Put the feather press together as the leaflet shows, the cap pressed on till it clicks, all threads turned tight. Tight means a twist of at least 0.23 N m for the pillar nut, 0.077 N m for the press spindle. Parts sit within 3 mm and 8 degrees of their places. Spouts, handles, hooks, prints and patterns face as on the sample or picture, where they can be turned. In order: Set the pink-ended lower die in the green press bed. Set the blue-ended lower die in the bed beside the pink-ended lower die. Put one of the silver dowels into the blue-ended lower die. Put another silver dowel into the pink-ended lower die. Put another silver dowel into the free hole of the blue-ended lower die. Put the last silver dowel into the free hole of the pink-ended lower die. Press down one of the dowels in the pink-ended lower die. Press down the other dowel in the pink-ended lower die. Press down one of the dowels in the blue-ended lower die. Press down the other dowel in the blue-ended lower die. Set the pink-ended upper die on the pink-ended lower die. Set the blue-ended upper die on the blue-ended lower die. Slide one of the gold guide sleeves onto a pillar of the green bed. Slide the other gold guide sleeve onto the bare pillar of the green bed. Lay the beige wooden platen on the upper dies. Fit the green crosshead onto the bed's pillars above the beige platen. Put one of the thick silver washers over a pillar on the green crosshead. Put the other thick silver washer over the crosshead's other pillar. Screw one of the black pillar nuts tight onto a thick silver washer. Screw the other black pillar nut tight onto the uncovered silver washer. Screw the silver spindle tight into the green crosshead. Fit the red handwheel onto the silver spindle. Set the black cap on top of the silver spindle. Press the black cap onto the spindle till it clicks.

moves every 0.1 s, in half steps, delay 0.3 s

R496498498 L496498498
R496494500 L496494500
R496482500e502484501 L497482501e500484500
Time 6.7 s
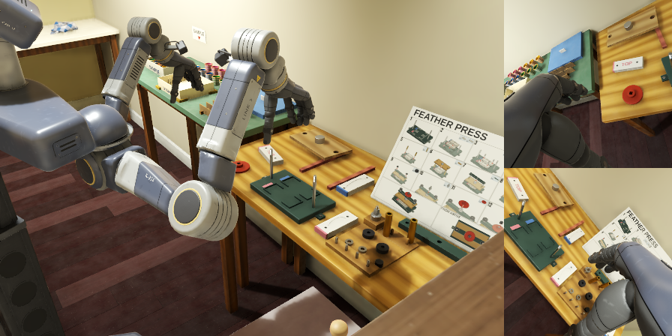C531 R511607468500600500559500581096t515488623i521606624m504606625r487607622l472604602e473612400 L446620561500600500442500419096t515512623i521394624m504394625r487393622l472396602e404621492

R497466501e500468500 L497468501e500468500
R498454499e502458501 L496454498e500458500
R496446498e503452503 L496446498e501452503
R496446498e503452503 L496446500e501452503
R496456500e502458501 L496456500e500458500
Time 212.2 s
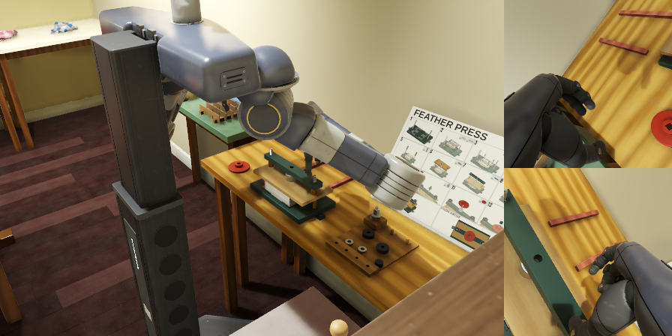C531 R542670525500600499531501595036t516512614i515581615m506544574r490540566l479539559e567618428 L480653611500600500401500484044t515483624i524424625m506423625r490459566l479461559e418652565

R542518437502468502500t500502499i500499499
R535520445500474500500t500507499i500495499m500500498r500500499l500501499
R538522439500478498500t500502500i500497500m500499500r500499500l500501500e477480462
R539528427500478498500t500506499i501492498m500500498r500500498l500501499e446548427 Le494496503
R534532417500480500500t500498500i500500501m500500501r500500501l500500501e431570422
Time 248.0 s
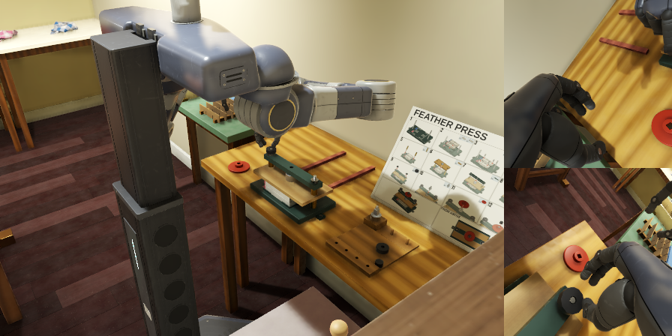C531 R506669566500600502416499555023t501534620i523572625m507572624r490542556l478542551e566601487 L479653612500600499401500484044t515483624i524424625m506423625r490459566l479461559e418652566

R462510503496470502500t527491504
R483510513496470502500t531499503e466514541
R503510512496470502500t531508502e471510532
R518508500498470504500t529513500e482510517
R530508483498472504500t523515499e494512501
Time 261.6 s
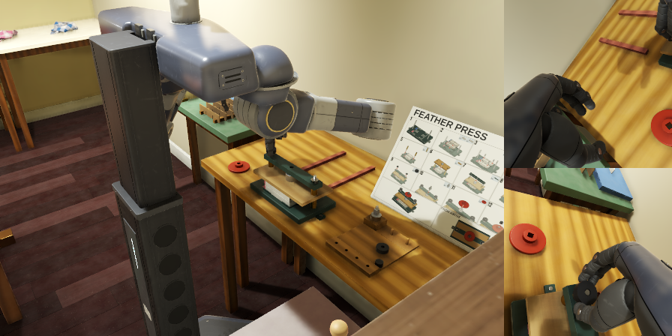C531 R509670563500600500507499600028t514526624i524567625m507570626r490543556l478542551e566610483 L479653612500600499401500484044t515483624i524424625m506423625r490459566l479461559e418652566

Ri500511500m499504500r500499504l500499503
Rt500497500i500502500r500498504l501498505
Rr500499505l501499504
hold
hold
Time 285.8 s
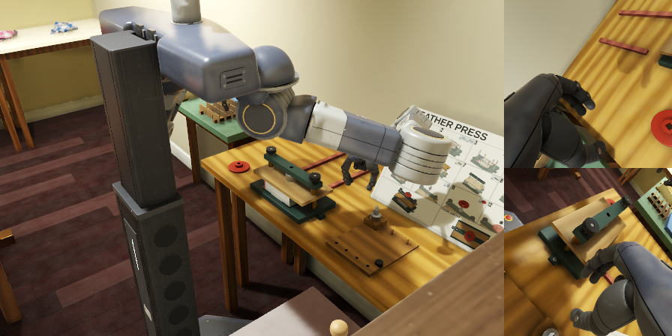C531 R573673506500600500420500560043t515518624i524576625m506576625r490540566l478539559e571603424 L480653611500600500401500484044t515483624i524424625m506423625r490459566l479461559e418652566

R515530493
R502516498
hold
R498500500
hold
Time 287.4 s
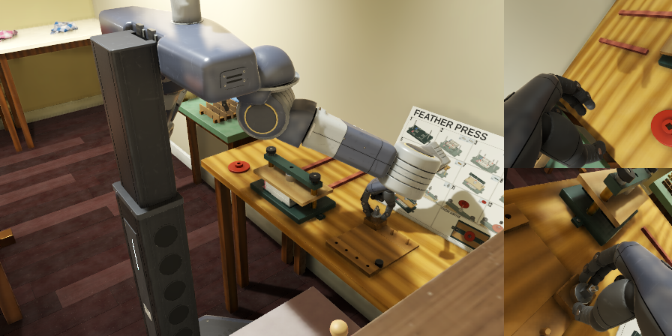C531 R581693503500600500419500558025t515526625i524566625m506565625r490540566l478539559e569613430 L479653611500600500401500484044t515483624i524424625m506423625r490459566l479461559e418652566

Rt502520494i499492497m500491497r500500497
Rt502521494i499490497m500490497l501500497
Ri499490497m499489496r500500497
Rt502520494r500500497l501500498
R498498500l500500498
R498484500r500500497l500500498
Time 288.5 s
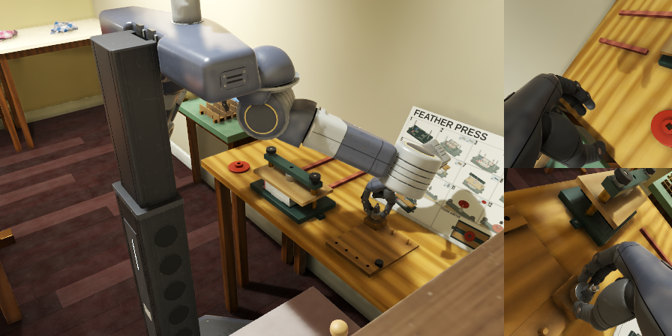C531 R581690503500600500418500558022t515528624i524565625m506564625r490540559l479539554e570612429 L480653611500600500401500484044t515483624i524424625m506423625r490459566l479461559e418652566

R430454570500492500500e515478539
R426452566500492500500e512480541
R422454559500494500500r499501499l500501499e512480545
R419456557502494500500e510480545
R415458553502492500500e508482547
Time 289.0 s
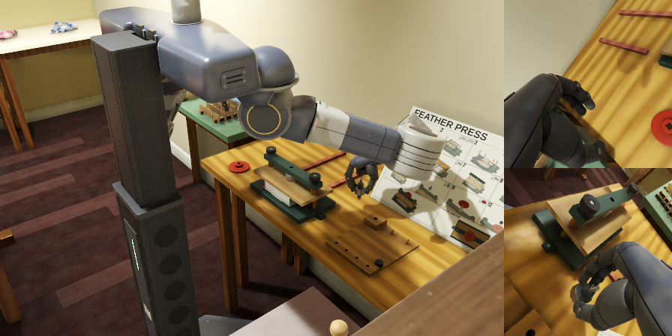C531 R570679518500600500416500554022t515528624i524565625m506564625r490541557l478541551e573606437 L480653612500600500401500484044t515483624i524424625m506423625r490459566l479461559e418652566

R411458548500492500500e506482551
R408462544500494500500e503482553
R406468540502494500500e501482552
R411478530502494500500e497490552
R420486521e496494544
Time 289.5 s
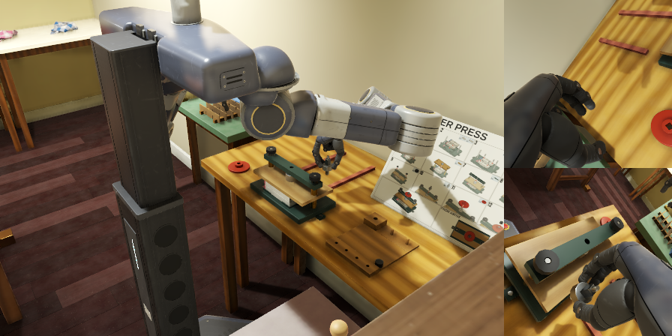C531 R545666535500600499412501548022t515528624i524565625m506564625r490542556l478542551e576599453 L480653612500600500401500484044t515483624i524424625m506423625r490459566l479461559e418652566

R443502511500496502500e495502534
R470516503
R488514499
R496506498
R498500496502500500500
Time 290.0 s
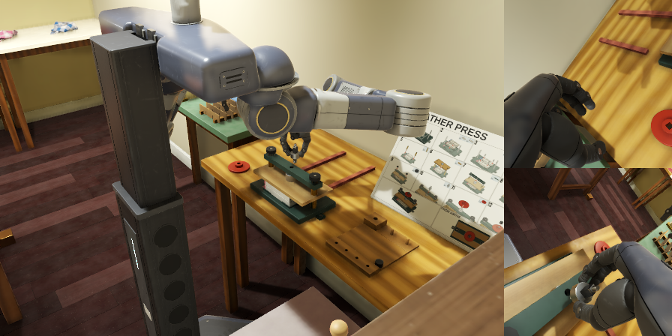C531 R525663542500600499410500543022t515528624i524565625m506564625r490542556l478542551e575598463 L479653612500600499401500484044t515483624i524424625m506423625r490459566l479461559e418652566

hold
hold
R500502496502500498500
R500506496504500498500t501521493m500491497r500501500
R500508496
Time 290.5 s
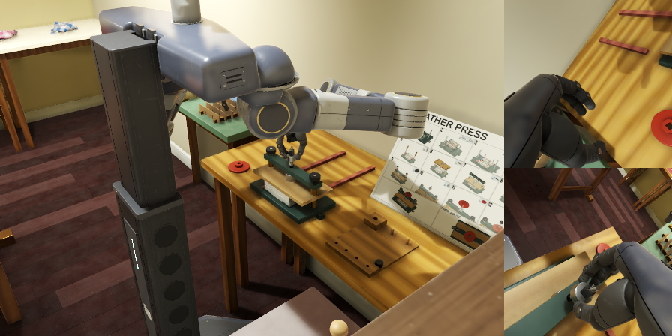C531 R524665542500600500410500544022t515528624i524565625m506564625r490542556l478542551e575599463 L479653612500600499401500484044t515483624i524424625m506423625r490459566l479461559e418652566

R500506498
R498504498
R498502498
R498502498
R498504498
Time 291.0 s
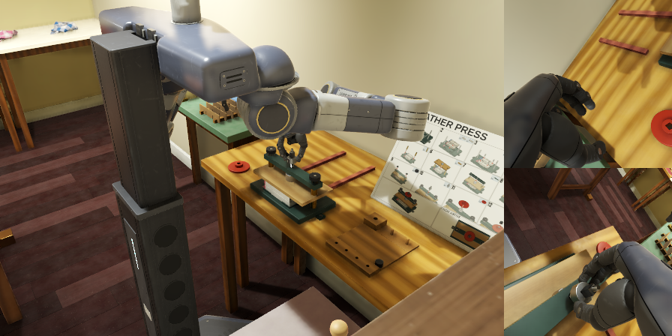C531 R524666542500600502410500544022t515528624i524565625m506564625r490543556l478542551e575600462 L479653612500600500401500484044t515483624i524424625m506423625r490459566l479461559e418652566

hold
hold
hold
R500502496
R500506496502500500500
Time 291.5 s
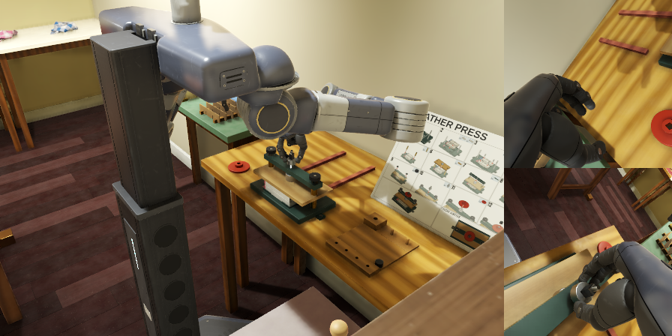C531 R524668542500600502410500544022t515528624i524565625m506564625r490543556l478542551e575601462 L479653612500600500401500484044t515483624i524424625m506423625r490459566l479461559e418652566

R500508496
R500504498502500500500
hold
R500498498
hold
hold
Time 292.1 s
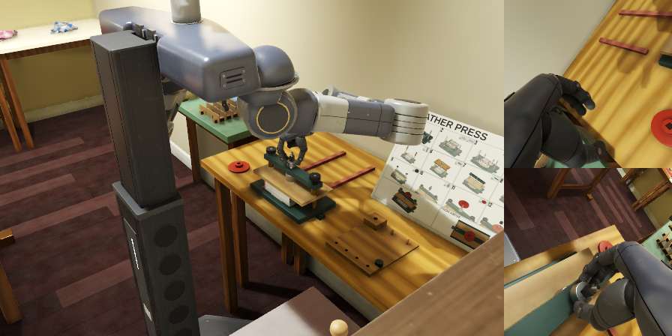C531 R524669542500600503410499543022t515529624i524566625m506564625r490543556l478542551e575602461 L479653612500600500401500484044t515483624i524424625m506423625r490459566l479461559e418652566

R494500501496500500500t500510497i499494498m500495498
R486500505494500499500t499500500i500499500m500499500
R472500498496500500500t500499500i500502500m500502500e498492518
R461500488t500500499i500505501m500505501e501488508
R452500496t502502499i500506500m500506500
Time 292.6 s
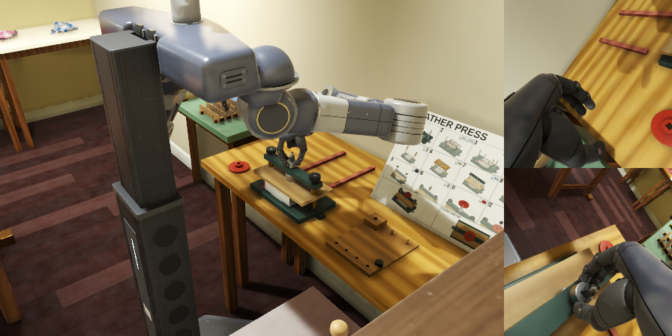C531 R523669542500600501410500544024t514525624i523564625m506563625r490543556l478542551e575602463 L480653611500600500401500484044t515483624i524424625m506423625r490459566l479461559e418652566

R453500514t502505499i500505500m500507500r500499502l500499501
R467500531t499509499r500500504l501497503
R490500539t494509499r500499504l500499504
R517500536t491505499r500497504l500499503
R534502521t491500500r500498504l501499506
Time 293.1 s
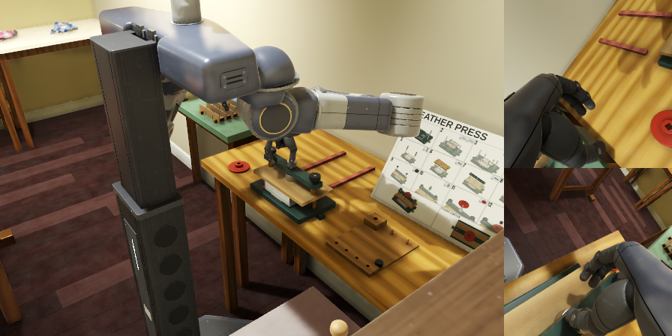C531 R514669543500600499410500544036t522520624i524571625m506572625r490542558l478541552e574601469 L479653611500600500401500484044t515483624i524424625m506423625r490459566l479461559e418652566

R542502500t492497500r500498504e503502488
R536500479t496495501r500500502e508496473
R517500465t499495501r500500502
R497500462t502495501
R477500466t505497501
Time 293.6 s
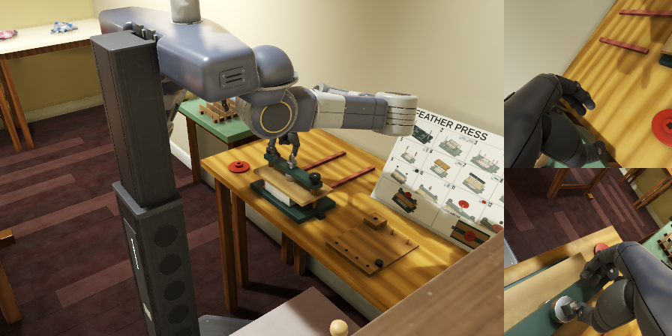C531 R521670547500600500410500544031t511526623i524572625m506572625r490540564l479539559e573602469 L480653612500600499401500484044t515483624i524424625m506423625r490459566l479461559e418652566

R464500479t508500501r500500501
R458500498t509505500
R460500519t507511500
R477502534t502514499e491502537
R498502542t496514499e491502533
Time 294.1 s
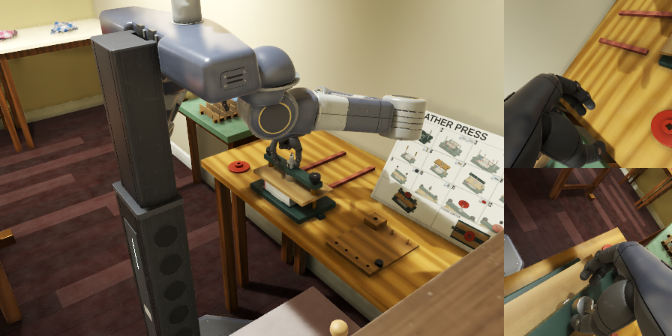C531 R517670541501600500410501544047t516511625i524572625m506572625r490540566l479539559e574601466 L480653611500600500401500484044t515483624i524424625m506423625r490459566l479461559e418652566

R523502534t493508499
R537502515t491501499
R541502492t491496500
R533500473t494493501
R512500461t498489502
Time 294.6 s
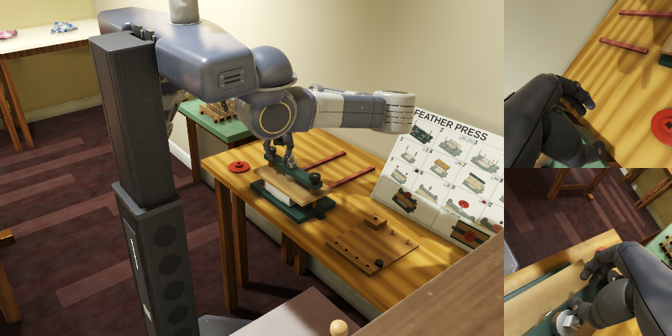C531 R517670549501600500410501544026t518532623i524572625m506572625r490540566l479539559e573602471 L479653612500600499401500484044t515483624i524424625m506423625r490459566l479461559e417652566

R490500459t502490502e506494474
R471500469t505493501e503492492
R459502486t508499500e499496508
R459502508t508505500e494502528
R467502527t505511500e491504537
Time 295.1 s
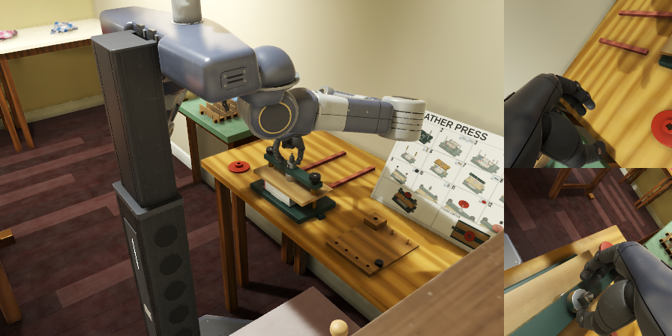C531 R520670542501600500410501544042t509515624i524572625m506572625r490540566l479539559e575601464 L480653611500600500401500484044t515483624i524424625m506423625r490459566l479461559e418652566

R487502537t499514499
R509502539t494514499
R530502529t492507499
R543502512t490501500
R545504490t488494501
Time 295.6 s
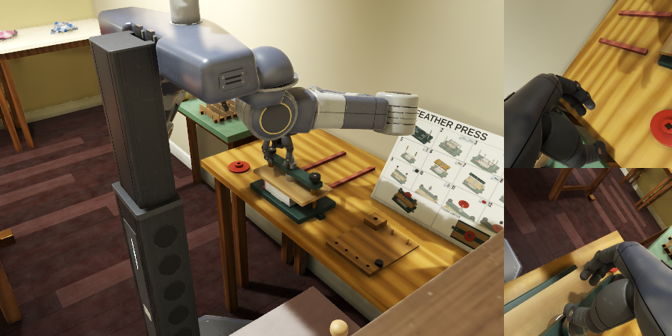C531 R514670546500600499410500544031t525526624i524572625m506572625r490540566l479539559e573602471 L479653611501600500401500484044t515483624i524424625m506423625r490459566l479461559e417652566

R531504469t490489501
R506502458t495487502e509494467
R482500458t501488502
R464502475t506493502
R456502494t509499501
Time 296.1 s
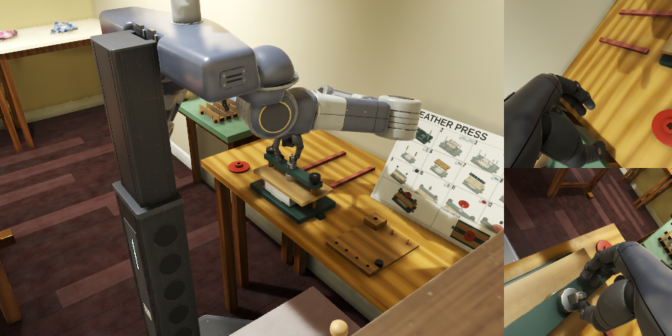C531 R522671546501600500410500544029t508528623i524572625m506572625r490540566l479539559e574603467 L480653612500600499401500484044t515483624i524424625m506423625r490459566l479461559e418652566

R461502515t509506501
R471502532t506514500
R492502539t500519499
R515504537t494519499e492506523
R534504525t488511499
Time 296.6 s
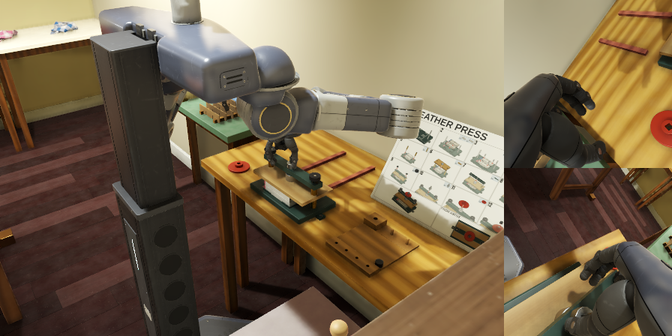C531 R514670543501600499410501544049t524508625i524572625m506572625r490540566l479539559e573602469 L480653611500600500401500484044t515483624i524424625m506423625r490459566l479461559e418652566

R546504506t486503499
R544504484t487494501
R529506464t489487502
R502504458t495484503
R483504460t500477504e506494482
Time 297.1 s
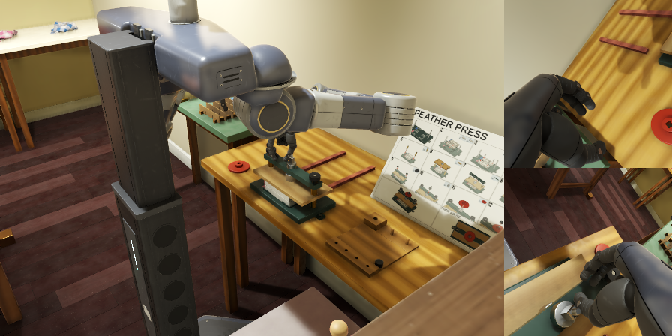C531 R519670548501600500410501544019t517538621i524572625m506572625r490540566l479539559e573602471 L479653612501600499401500484044t515483624i524424625m506423625r490459566l479461559e417652566

R468506473t503473505
R463508489t510473505
R470508503t516476505
R480508516t522484505
R500510520t524490504
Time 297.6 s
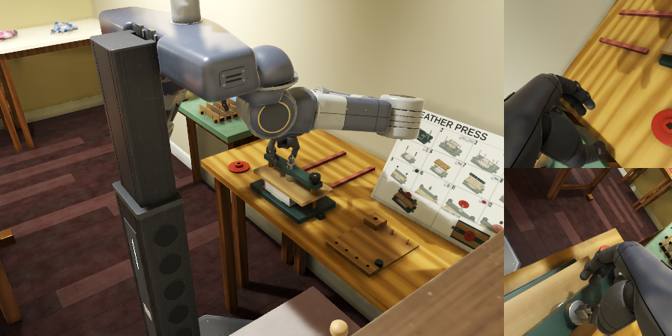C531 R516670544501600501410500543033t495524620i524572625m506572625r490540566l479539559e574602467 L479653612500600499401500484044t515483624i524424625m506423625r490459566l479461559e418652566

R519510516498500502500t526496503
R532512501t524499502e501508492
R538514481t519499501
R540514459t515496501
R533514445
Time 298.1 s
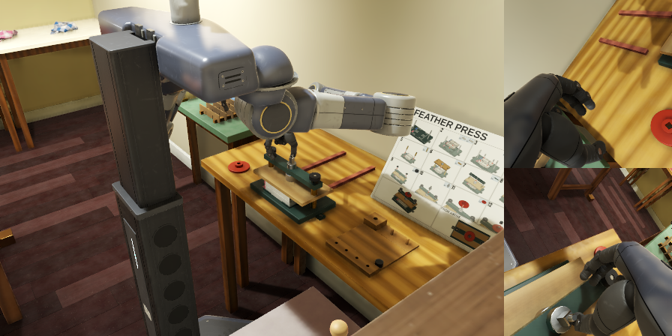C531 R518670550501600501409500542039t516518624i524572625m506572625r490540566l479539559e572602472 L479653612501600499401500484044t515483624i524424625m506423625r490459566l479461559e418652566

R521512450t514481502
Rt517476503
Rt515478502
R498502498t493500500
Rt486508499i500497500m501496500
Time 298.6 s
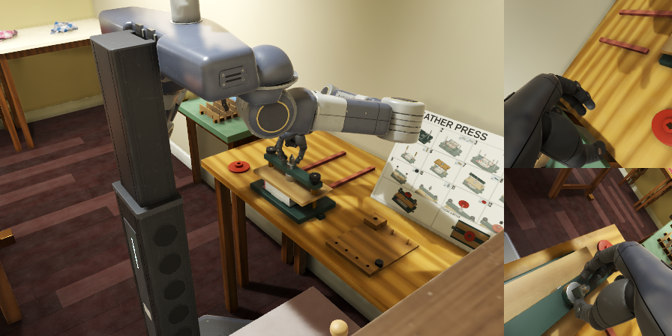C531 R524671542500600500409500542040t527517625i524572625m506572625r490540566l479539559e574603463 L480653611500600500401500484044t515483624i524424625m506423625r490459566l479461559e418652566

R498500502t487504499i500496500m501495500
R498502500t493508499m500495500
Ri500496500m500495500
Ri500496500m500495500
R500500498t500505500i500501500m500495500
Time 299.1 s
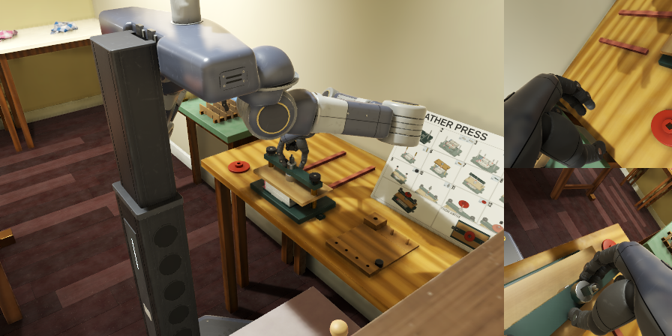C531 R524672542500600500410500543036t516517625i524568625m507568625r490540566l479539559e574604463 L479653612500600499401500484044t515483624i524424625m506423625r490459566l479461559e418652566

Rt500505500m500500499
Rt500505500m500501499
Rt500505500
Rt500503499i500499500m500497499
R498500498500504500500t501511497i499494499m499492498r500501498l500501498
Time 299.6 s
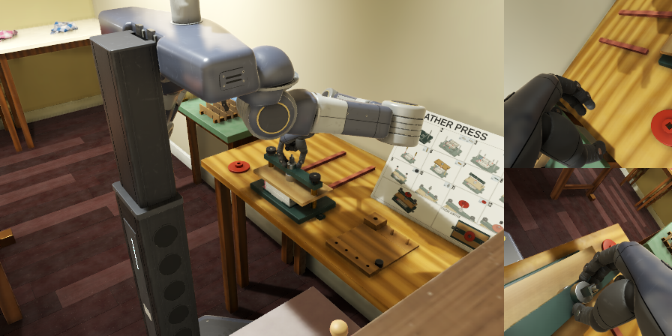C531 R524672542500600500410500543026t515526624i524569625m506566625r490540566l479539559e574604463 L479653612500600499401500484044t515483624i524424625m506423625r490459566l479461559e417652566

R498500498500522500500t502520493i499489497m499488495r500500497l500500497e505486488
R498500496500542500500t502524492i499488497m499487495r500500497
R498500496500552500500t503520493i499490497m500489496r500500497l501500498
R500498498500550500500t506522493r500500497l501501498
R500498498500532500500t509524492i498490497m500487495r500500497l501501498e505472494
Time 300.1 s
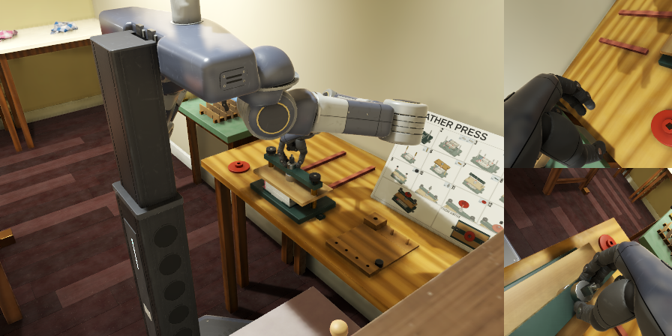C531 R524672542500600500418500557021t512529624i524566625m506564625r490540563l479539557e575601460 L479653612500600499401500484044t515483624i524424625m506423625r490459566l479461559e418652566

Rt511526491i498490497m499485494r500500497l500500498
Rl500500498
Rt513526491i497490497r500501497l500500498
hold
Le481490506
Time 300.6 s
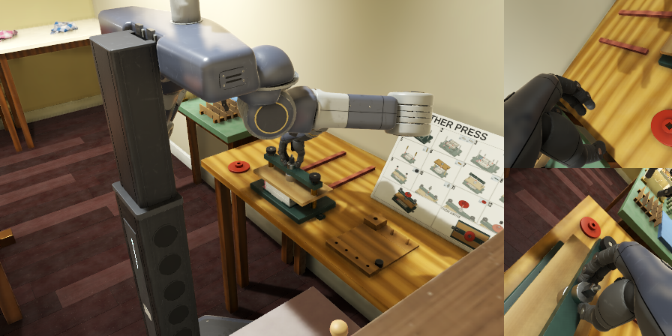C531 R524672542500600499433500574020t509529623i525564624m507565625r490540559l479540554e576597458 L479653612500600500401500484044t515483624i524424625m506423625r490459566l479461559e418652566

Rt514526490r500501499l500501499 Le461480511
Le453472512
Rt515527490r500501499 Le451468512
Le453466512
Rt516527490i497489496r499501499l500501499
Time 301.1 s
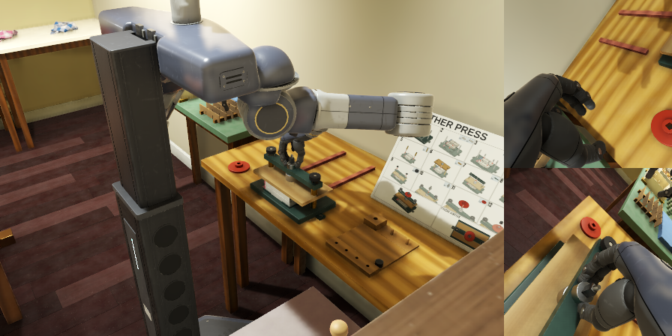C531 R524672542500600499433500574020t509530623i524565625m507565625r490541557l479540552e576597458 L479653612500600500401500484044t515483624i524424625m506423625r490459566l479461559e413650567

hold
hold
Rt510515496i499494499m499491497 L488518479500502500500e515526465
Rt501501500i500499500m500499500 L477536460e539554427
Rt500499500i500501500m500501500r501500500l500499500 L482546452502504500500e570570408
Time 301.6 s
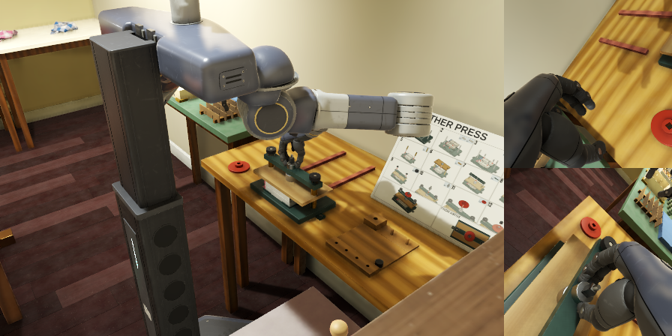C531 R524672542500600499433500574021t510529623i524565625m507565625r490542556l478542551e576597458 L479653612500600500401500484044t515483624i524424625m506423625r490459566l479461559e405644569

Rt500498500i500503500m500503500 L488550453502504500500e605570401
Rt501497500i500504500m500504500 L490556453500504500500e630558395
R500498498t502493500i500507500m500507500r500499502l501500501 L496568449500506502500e644536388
Rt503494500i499506500r500497503l501499505 L505578448500506502500e642510390
R496486498t504496500i499502500r499499506l501499504 L516580453500506502500e609492405
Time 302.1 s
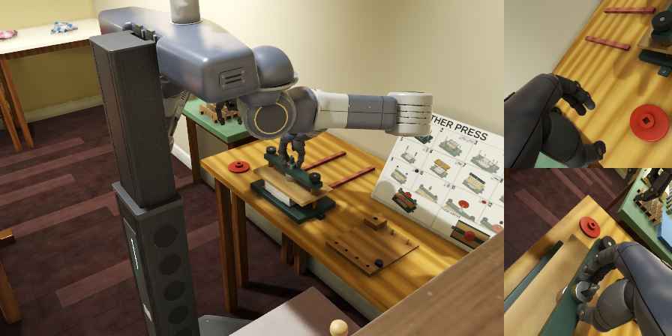C531 R524672542500600499433500575027t509527624i525568625m507568625r491542556l478541551e576597458 L475666600501600500401501487044t515483624i524424625m506423625r490459566l479461559e427661543

R496470498r499499504l500499503 L525574464500506502500e563486429
R498450498t502500501r500500503l501498503 L522558478e524490456
R500436496500502500500t501500501r500500502l501498503 L513540491e502494478
R522444484500512500500r500500502 L504522498
R549464468500522500500t501500500r500500502
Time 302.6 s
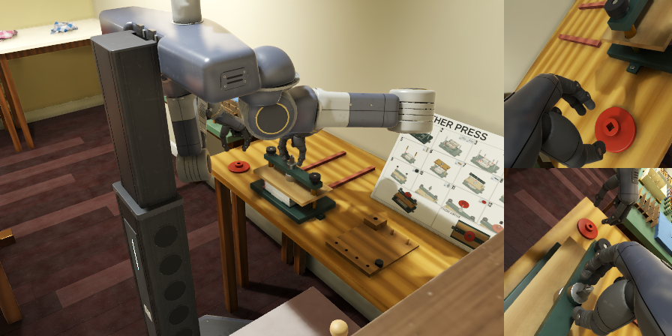C531 R524666542500600500434500575037t514521624i524572625m507573625r490540562l478539556e577593458 L480686590500600500400500491044t515483624i524424625m506423625r490459566l479461559e452660521

R566478454500530500500r500500502l500501501e499474416
R569484444500534500500r500500502e494470409 L502498498
R564488439500536500500l500501501e486470410 Le498500504
R560492439500538500500e479474416
R554494439500536500500l500500501e473474417
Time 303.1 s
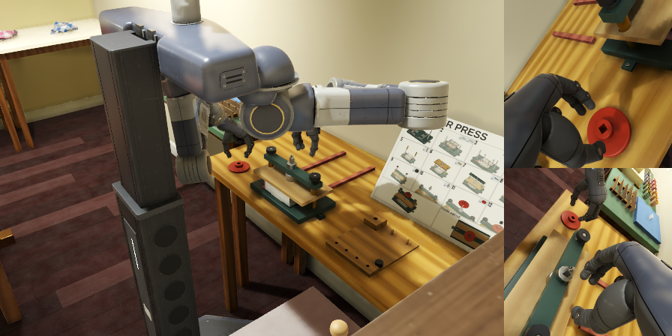C531 R538656532500600500451500587037t515521625i524572625m507573625r490540565l479539559e576584440 L481688590500600500400500491044t515483624i524424625m506423625r490459566l479461559e452659519

R551490440500536500500
R549492440498536500500
R548494438498536500500e464472433
R544496436500536500500e459470438
R544494436500536498500
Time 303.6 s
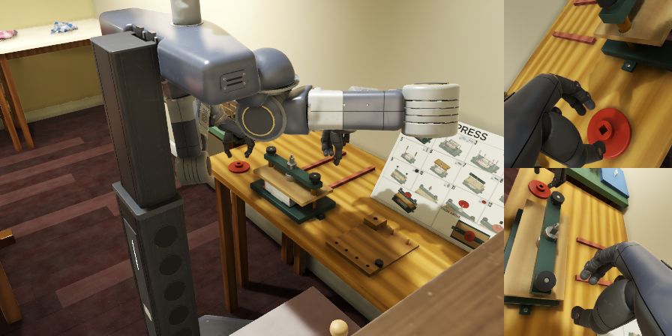C531 R553654516500600500484500599037t515521625i524572625m507573625r490540566l479539560e569577418 L481689590500600500400500491044t515483624i524424625m506423625r490459566l479461559e452661520

R542494433500536498500
R540496431498536500500
R539496427498536500500e446478451
R537496423500536500500e439486446
R533498421500534500500e433498444
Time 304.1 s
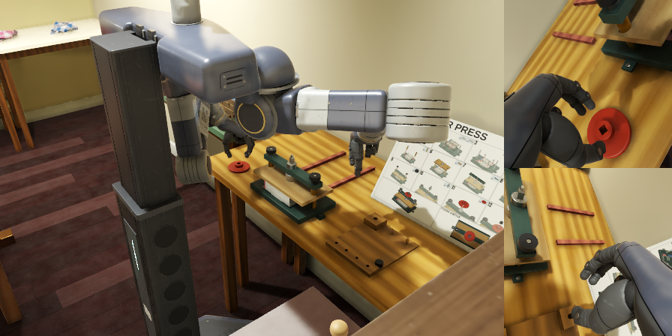C531 R565653498500600500519500598037t515521625i524572625m507573625r490540566l479539560e556571401 L481689590500600500400500491044t515483624i524424625m506423625r490459566l479461559e452660519

R527500420500532500500e432498452
R520502434498526500500
R510504453498518500500
R502502476
R499500494500502500500
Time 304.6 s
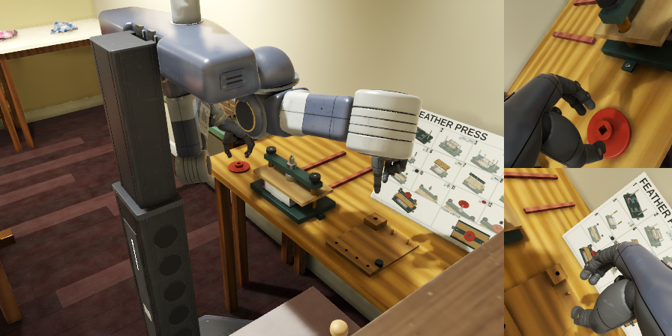C531 R574652477500600500548500588037t515521625i524572625m507573625r490540566l479539560e538568387 L481688590500600500400500491044t515483624i524424625m506423625r490459566l479461559e452660519

R498498500
hold
Lt500498500i500502500m500502500
L496512500t500496500i500505500m500505500
L496528502500502500500t500496500e495498493
